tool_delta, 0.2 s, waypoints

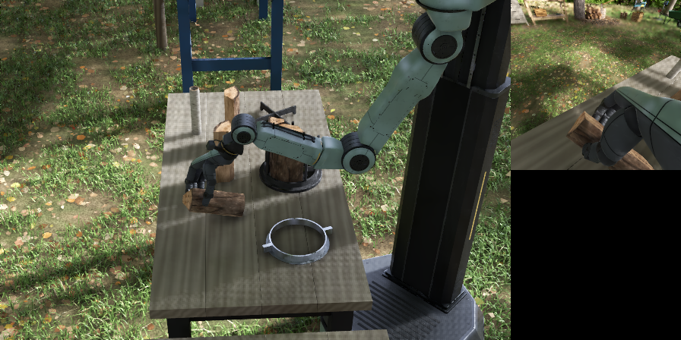R -166 1308 1653, -18 86 -48, -63 27 73, 47, tips 20 22 149, 27 88 150, 5 89 150, -17 90 146. Base. Camera 1412, 0 59 81, 100 0 0

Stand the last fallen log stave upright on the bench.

R509469488503520491485t502530493i500483497m500491498r500495500 B500500500
